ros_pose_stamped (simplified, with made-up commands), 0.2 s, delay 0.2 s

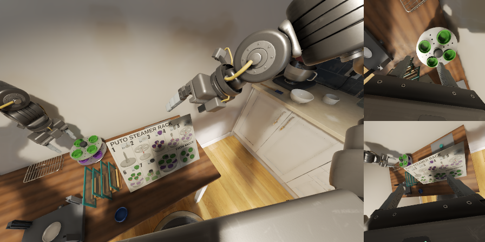R 393 -78 1302, 39 50 -77, 27 -87 -42, 110. L 542 481 1034, 0 -1 -100, 89 -46 1, 70. Base. Camera 128 -14 1537, 67 -12 -73, -18 -98 0
right_pose: {position: {x: 0.3934, y: -0.0780, z: 1.3017}, orientation: {x: -0.938, y: -0.084, z: -0.229, w: 0.246}}
right_gripper: {position: 0.1100}
left_pose: {position: {x: 0.5424, y: 0.4806, z: 1.0344}, orientation: {x: 0.855, y: 0.518, z: -0.002, w: 0.006}}
left_gripper: {position: 0.0699}
base: {forward: 0.0000, left: 0.0000, turn_left: 0.000}

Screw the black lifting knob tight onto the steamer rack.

right_pose: {position: {x: 0.3939, y: -0.0783, z: 1.3014}, orientation: {x: -0.938, y: -0.084, z: -0.229, w: 0.246}}
left_pose: {position: {x: 0.5292, y: 0.4843, z: 1.0463}, orientation: {x: 0.855, y: 0.519, z: -0.005, w: 0.006}}
